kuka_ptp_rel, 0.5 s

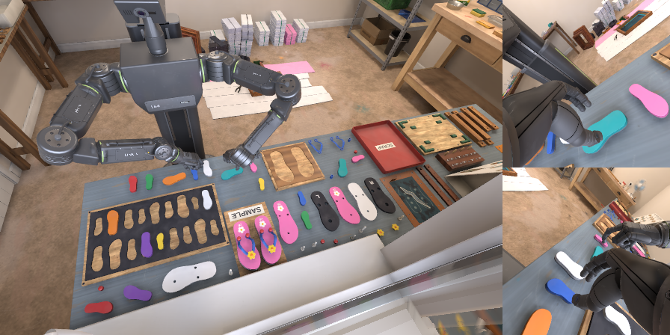R joints 90 27 -120 127 58 -30 20, 305 30 812, 0 0 -100, -5 100 0, 30, tips 13 18 104, 20 61 105, 5 60 105, -8 34 55, -18 32 50. L joints 97 49 -126 111 119 -76 -121, 333 210 812, -1 0 -100, 99 17 -1, 42, tips 13 -12 105, 20 -67 106, 5 -67 105, -9 -34 55, -18 -33 50. Torso joints 670. Base. Camera 957 53 1678, -55 21 -81, 29 96 5

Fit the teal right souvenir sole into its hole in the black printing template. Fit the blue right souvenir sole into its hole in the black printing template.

R: PTP_REL {A1 -4.66, A2 -0.94, A3 -1.09, A4 -3.37, A5 -3.86, A6 1.03, A7 -0.75}
R: GRIP(29.5)
L: PTP_REL {A1 -4.15, A2 -2.03, A3 -0.49, A4 -2.97, A5 -2.51, A6 2.74, A7 -0.75}
L: GRIP(42.8)
